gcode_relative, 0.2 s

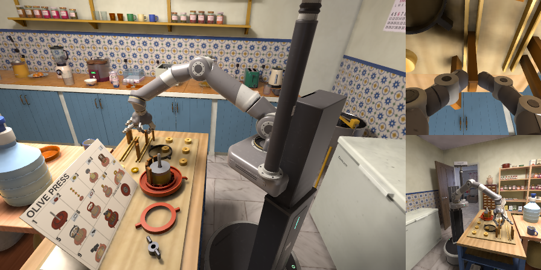R 755 278 124, 34 -21 -92, 65 76 7, 8, tips 0 -18 176, 30 124 158, 0 14 178, -30 124 158. Base. Camera -356 738 758, 66 -56 -49, -63 -77 3

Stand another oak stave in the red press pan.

G91 G1 X0.1 Y0.3 Z7.8 A0.0 B0.0 C0.0 S0.0
M100 (thumb) 0.0 8.0 -3.9
M100 (index) 0.0 -5.9 4.8
M100 (middle) 0.0 -11.0 -6.3
M100 (ring) 0.0 -3.8 2.7
